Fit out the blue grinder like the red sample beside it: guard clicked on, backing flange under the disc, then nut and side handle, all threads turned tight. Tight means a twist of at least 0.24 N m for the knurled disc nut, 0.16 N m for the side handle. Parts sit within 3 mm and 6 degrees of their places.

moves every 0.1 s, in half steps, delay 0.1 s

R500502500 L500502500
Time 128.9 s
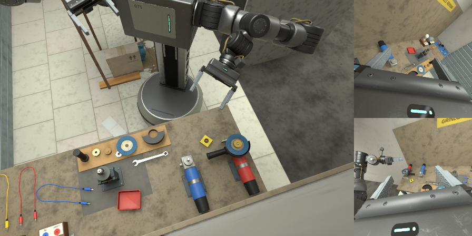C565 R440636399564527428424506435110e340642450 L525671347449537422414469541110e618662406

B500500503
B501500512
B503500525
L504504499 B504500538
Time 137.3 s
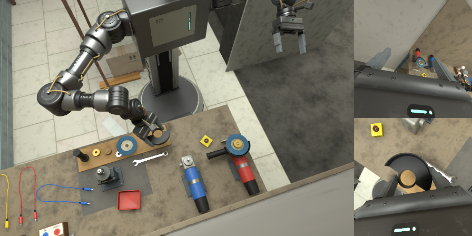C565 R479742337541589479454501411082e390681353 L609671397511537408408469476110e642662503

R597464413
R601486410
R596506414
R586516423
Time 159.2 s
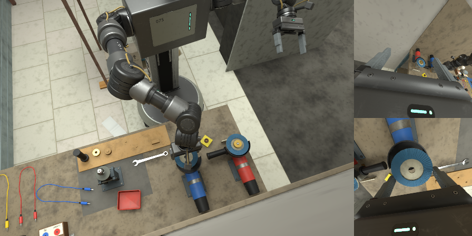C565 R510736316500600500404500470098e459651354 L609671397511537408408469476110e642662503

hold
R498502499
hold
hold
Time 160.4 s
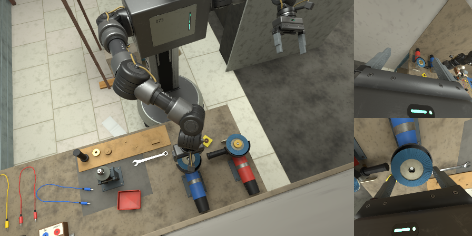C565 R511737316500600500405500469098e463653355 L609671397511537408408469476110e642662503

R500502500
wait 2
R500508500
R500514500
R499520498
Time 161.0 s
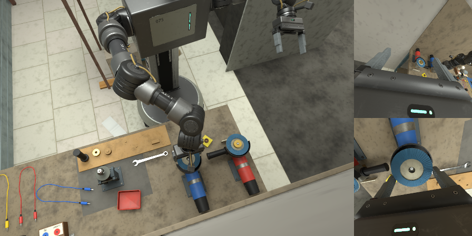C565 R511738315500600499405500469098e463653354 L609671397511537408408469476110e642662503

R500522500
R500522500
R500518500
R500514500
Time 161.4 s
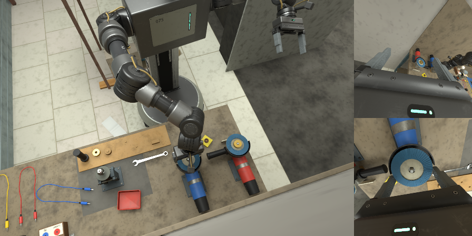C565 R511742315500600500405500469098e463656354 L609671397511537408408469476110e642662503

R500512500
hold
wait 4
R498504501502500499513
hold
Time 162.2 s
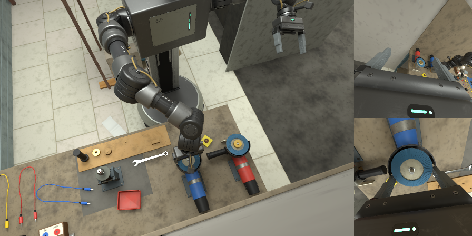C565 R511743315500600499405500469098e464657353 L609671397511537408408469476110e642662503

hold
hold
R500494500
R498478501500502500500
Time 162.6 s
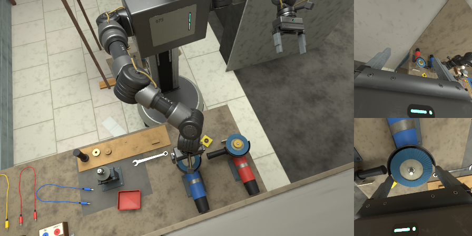C565 R511743315501600500405501469110e463657353 L609671397511537408408469476110e642662503

R484470503500506500500
R459474508500512500500
R424480512500520500494
R390484516500532500500
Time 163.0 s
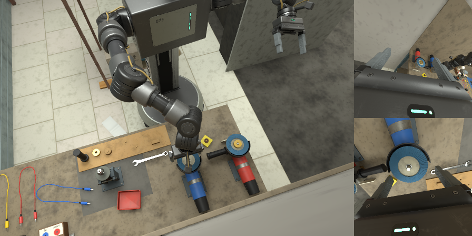C565 R508739316500600500404500473110e459654353 L609671397511537408408469476110e642662503

R370488519500538500481
R363496522500540500500
R361500522500540500486e359482504
R361502522502540499500e365478517
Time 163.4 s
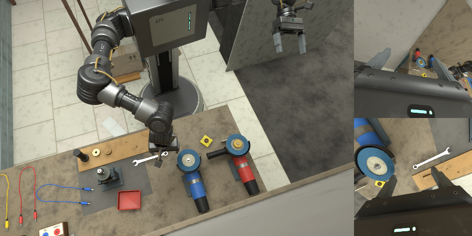C565 R483736319501600499400501496090e432651349 L609671397511537408408469476110e642662503

R361502524502540501486
R359504525502540501500
R363510522501540502492
R363522522500540500500
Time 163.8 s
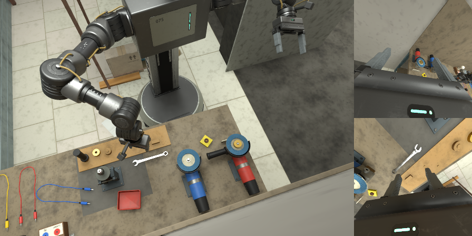C565 R456736324500600500403500524063e404649353 L609671397511537408408469476110e642662503

R365534523500538500500
R371546521500538500500e395536547
R377552520501536502500
R387556519502534501500
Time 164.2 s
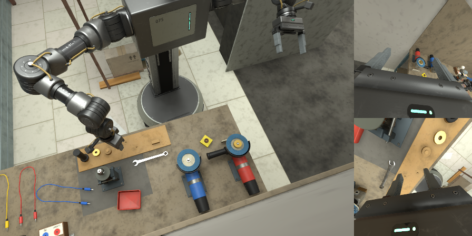C565 R428742328501600499413501550055e380656362 L609671397511537408408469476110e642662503

R406548515502528501497
R434536511501520502500
R464520506498510501500
R488510501
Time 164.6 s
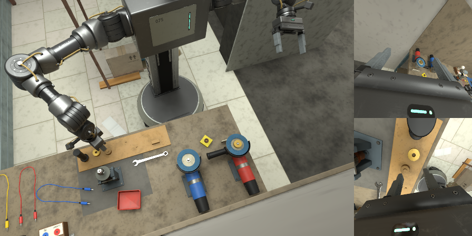C565 R409751332500600500425500566052e367664370 L609671397511537408408469476110e642662503

R498502501
R500502500501500502500
hold
hold
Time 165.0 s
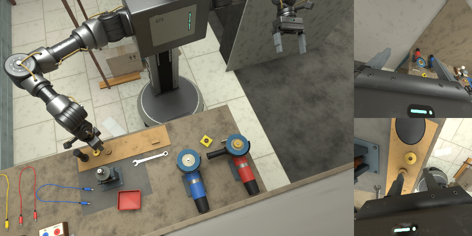C565 R408752332500600500426500567052e365665371 L609671397511537408408469476110e642662503

hold
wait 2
R493514490
R484528480
R476544474
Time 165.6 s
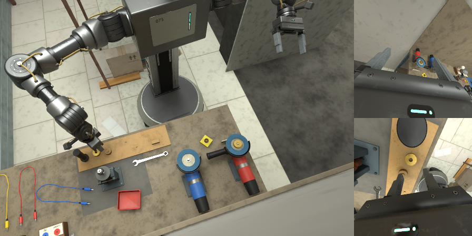C565 R407753331500600500426500567052e366665370 L609671397511537408408469476110e642662503

R475552472
R482550480
R491540492
R500522500
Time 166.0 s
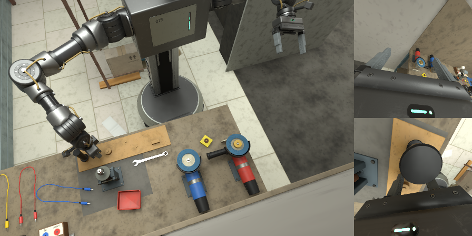C565 R403763326500600500426500567052e367668369 L609671397511537408408469476110e642662503

R501508502
hold
hold
R500502500500500500467
hold
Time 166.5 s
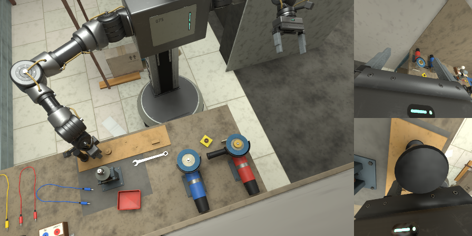C565 R403764326500600500426500567052e367670368 L609671397511537408408469476110e642662503

hold
hold
hold
hold
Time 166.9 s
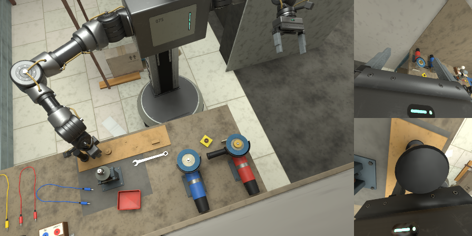C565 R403764326500600500426500567035e367670368 L609671397511537408408469476110e642662503

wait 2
R502484499
R506462498500496500500
R524434497499484498500
R544416495500470500500
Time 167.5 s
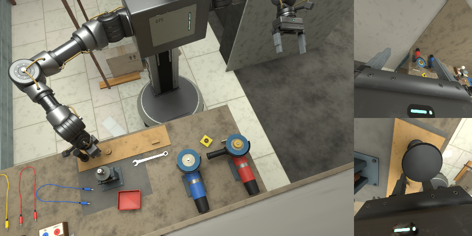C565 R403759326500600500424500566035e367668369 L609671397511537408408469476110e642662503

R566402491500456500500
R584400488500446500500e557432473
R600416487500438500500e574426468
R615438487500432500500e591434461
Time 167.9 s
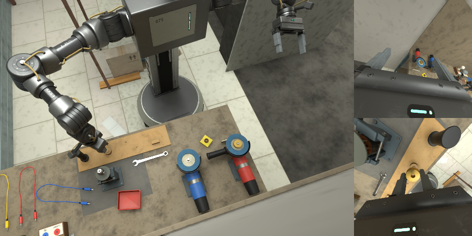C565 R417740324500600500408500538035e373659366 L609671397511537408408469476110e642662503

R625466486500428500500e602450458
R630486483500426500500
R632500482500426500500
R635502483500426500500
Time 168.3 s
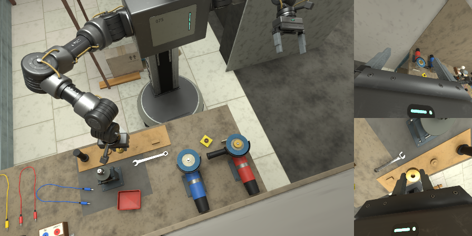C565 R443733321500600500401500489035e393648357 L609671397511537408408469476110e642662503

R633502484500426500500
R633500484499428498500
R633500484499428498500
R633502484499426498500
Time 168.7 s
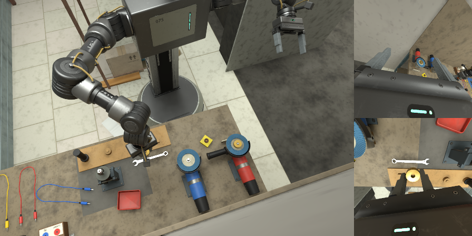C565 R470733318500600500419500441035e418646351 L609671397512537408408469476110e642662503

R633504484500426500500
R633508484500426500500
R625510484500430500500
R613514486499438498500
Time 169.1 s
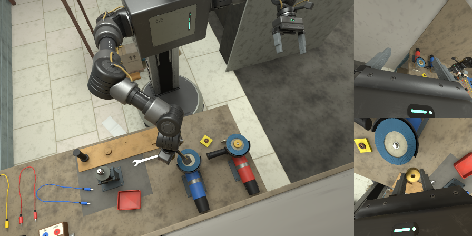C565 R496734314499600501459501409035e446647352 L609671397512537408408469476110e642662503

R583514490498454499500e592530521
R552512493498470499500e560530514
R522506496499486498500
hold
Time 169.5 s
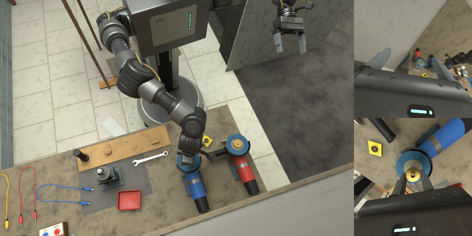C565 R512737313500600500487500401035e466653356 L609671397511537408408469476110e642662503

hold
hold
hold
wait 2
R500504500
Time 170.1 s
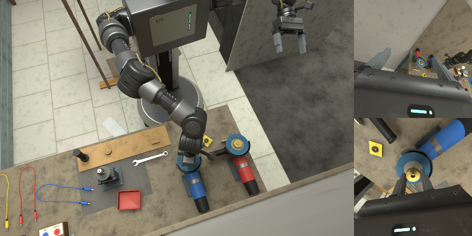C565 R512736312500600500487500401035e467654356 L609671397511537408408469476110e642662503

R500506500
R500508500
R500510500
R500514500
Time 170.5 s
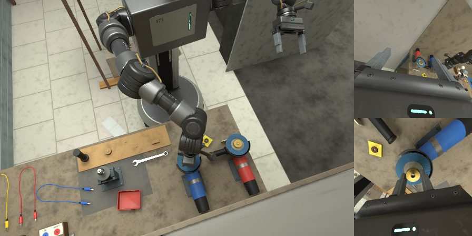C565 R512737312500600500487500401035e467654356 L609671397511537408408469476110e642662503

R500514500
R500510500
R500508500
hold
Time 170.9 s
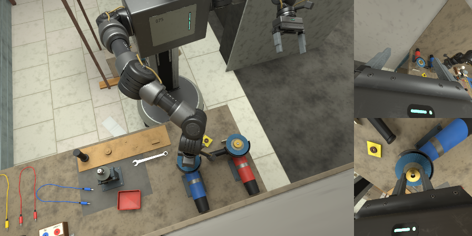C565 R512739312500600500487500401035e468655356 L609671398511537408408469476110e642662503

hold
hold
R500506500
R500510500500504500500
R500510500500522500500
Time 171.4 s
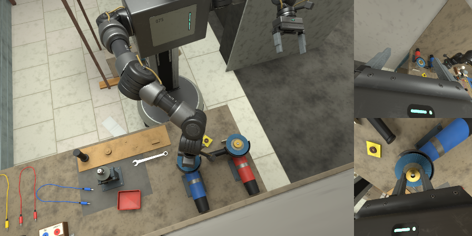C565 R512740312500600500487500401035e467656356 L609671397511537408408469476110e642662503

R499506498500548500500
R499504498500580500500
R499504498500606500500
R499504498500618500500e499514496
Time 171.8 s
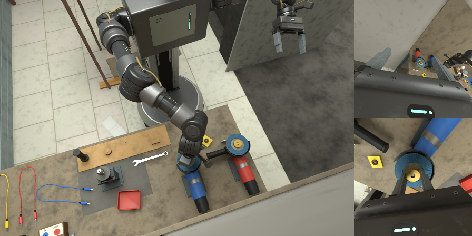C565 R512741313500600500450500414035e468658355 L609671398511537408408469476110e642662503

R499504498500620500500e499508498
R499504498500610500500e500498500
R499504498500594500510
R499504498500558500506
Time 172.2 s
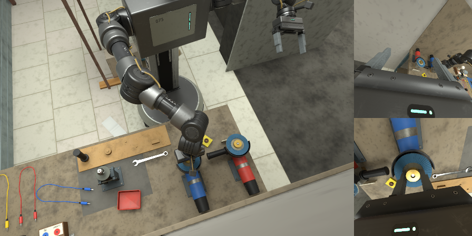C565 R512741312500600500403500474035e467660354 L609671398511537408408469476110e642662503

hold
hold
R498502499
R492502479501500502500
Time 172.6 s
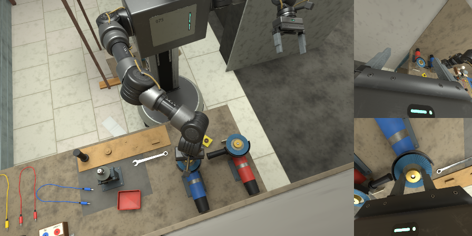C565 R512741312501600500400501492041e467661354 L609671397511537408408469476110e642662503

R489502462
R507500467
R524502489e542504521
R524502533
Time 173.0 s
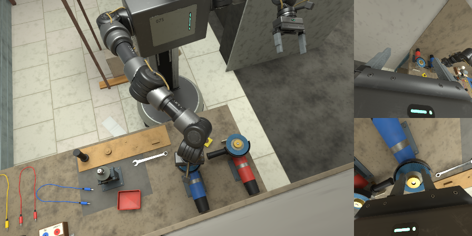C565 R512741307500600501400500492041e474664357 L609671397511537408408469476110e642662503

R505500567
R495498576
R482498547e431468478
R477500500499500498500e462478490 L505504503
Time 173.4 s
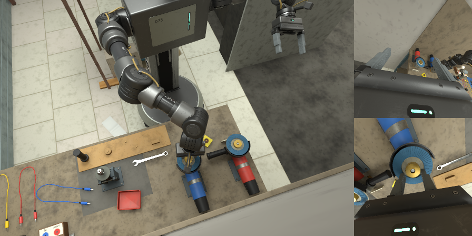C565 R512741317499600500400499492041e466659354 L608671397511537408408469476110e642662503

R484504444e521506506
R502504420e574532524
R518502441e582530532 L499502496
R525502493e544506521 L496502495
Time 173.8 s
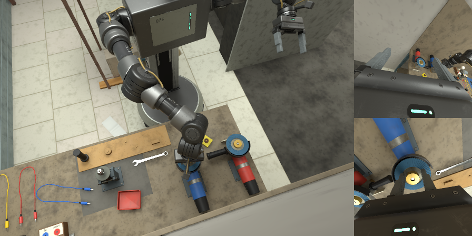C565 R511741308500600500400500492041e469660355 L609671398512537408408469476110e642662504

R516502554e472474491
R496500578e426460474
R483498563 L499500504
R474498512
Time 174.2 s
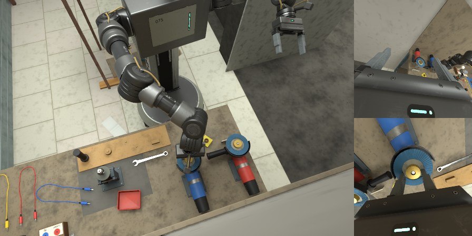C565 R512741317500600500400500492041e467658355 L608671397511537408408469476110e642662502

R483502451 L505504503
R502504420
R517504437e584532532 L499504496
R527504486e553510524
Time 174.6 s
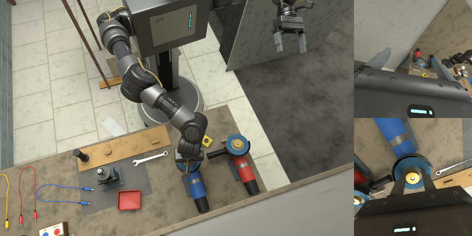C565 R511741308500600500400500491041e468659355 L610671398512537408408469476110e642662504

R516504547e480474495 L495500497
R496500580 L499500502
R484498567
R476496517 L504502505
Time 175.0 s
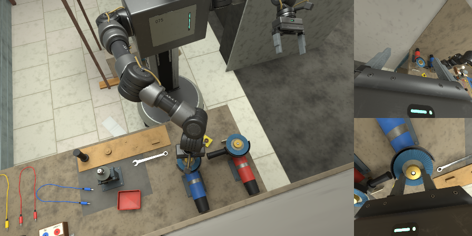C565 R512741317500600500400500492041e467657355 L608671397511537408408469476110e642662502

R483502455
R500504421
R516502433 L499504496
R525502480 L496502495
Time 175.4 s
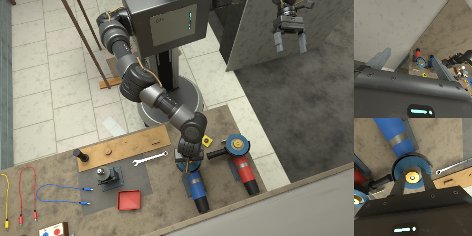C565 R511741309500600500400500491041e468658355 L610671398512537408408469476110e642662504

R519504542500500500500 L495500497
R498502578e431458477
R487498568
R474498526
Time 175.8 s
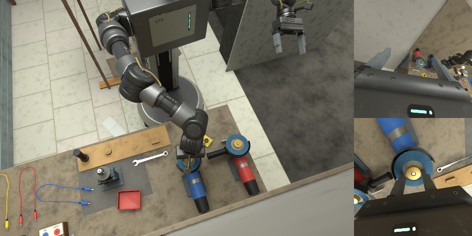C565 R512741316500600500400500492041e468658355 L608671397511537408408469476110e642662502

R481502462 L505504503
R497506420
R514504427 L499504498
R528502467
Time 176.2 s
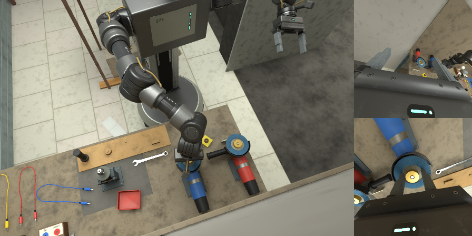C565 R511741309501600501400501491041e467659355 L610671398512537408408469476110e642662504

R524500495498500501500 L495500497
hold
R502500501
hold
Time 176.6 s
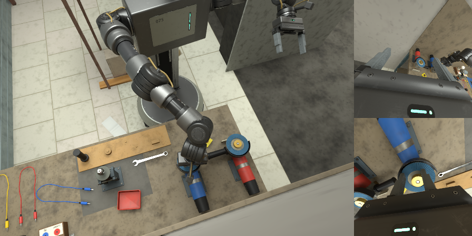C565 R514740307500600500400500492041e477663359 L609671397511537408408469476110e642662503

hold
R496506537
R493504575
R488500581
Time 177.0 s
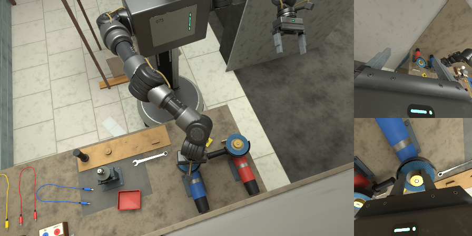C565 R513741310499600500400499493042e474662357 L609671397511537408408469476110e642662503

R477498542
R477500484 L506504505
R488506431e546510516 L502504499
R509504422e587522533
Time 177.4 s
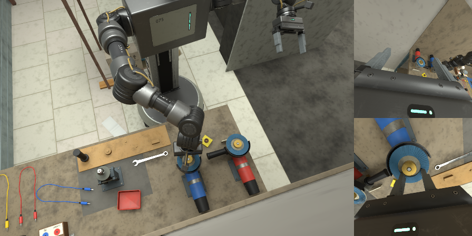C565 R511741315501600500400501491042e461658352 L609671398511537408408469476110e642662503

R523502450e586524537 L499502496
R524504510e529506512 L497502497
R510502564e458474483
R494498579
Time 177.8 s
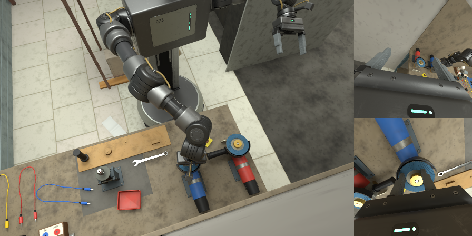C565 R513741309499600500400499492042e474662357 L609672397511537408408469476110e642662503

R483496555 L499500504
R476498503
R484504446
R500506421
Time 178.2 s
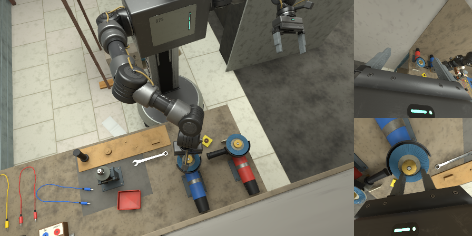C565 R510740316501600500400501491042e462657353 L609671398511537408408469476110e642662503

R516504439e585530533
R527504486e553512524
R517502545e482478495 L496500499
R498498578e426458474
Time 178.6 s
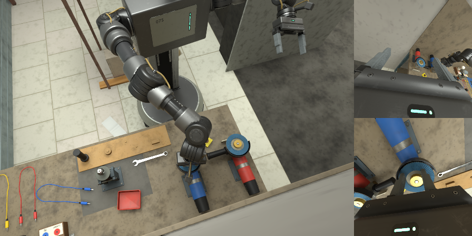C565 R514741308500600500400500492042e474662357 L609671397511537408408469476110e642662503

R487496568 L499500502
R474496524
R480502460 L505504503
R498506421 L502504499
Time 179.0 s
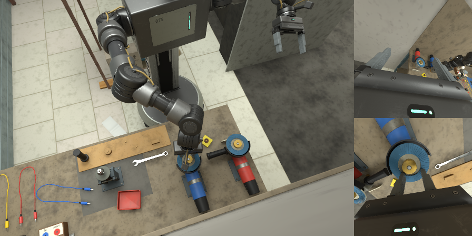C565 R510740317500600500400500492042e462656353 L609671398511537408408469476110e642662503

R515504429e586536531 L499504496
R526504474e565516529
R519504536e492480500 L495500497
R502500579
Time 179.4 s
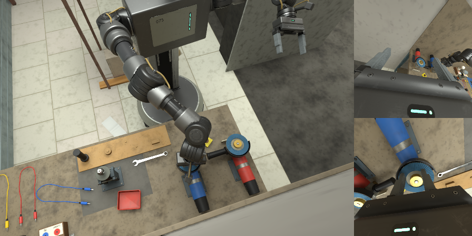C565 R514741308500600501400500492041e474662357 L609671397511537408408469476110e642662503

R486496573
R475494535
R480500468 L506502505
R496506424
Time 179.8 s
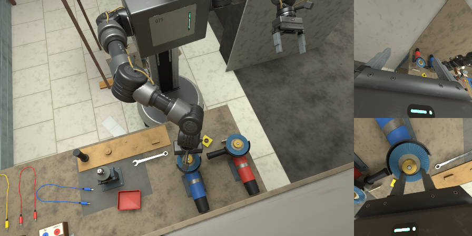C565 R510740317500600500400500492041e462656353 L609671398511537408408469476110e642662503

R513504423e584534530 L501504496
R526504461
R520504525 L494502495
R505502574
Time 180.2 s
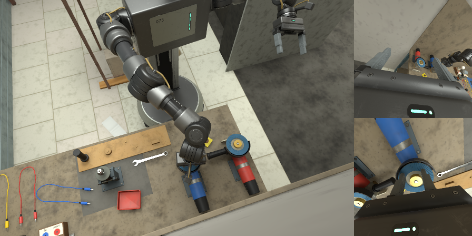C565 R514741307500600501400500492041e474661357 L609671397511537408408469476110e642662503

R488498581
R476494547
R477496486 L504502507
R491506434
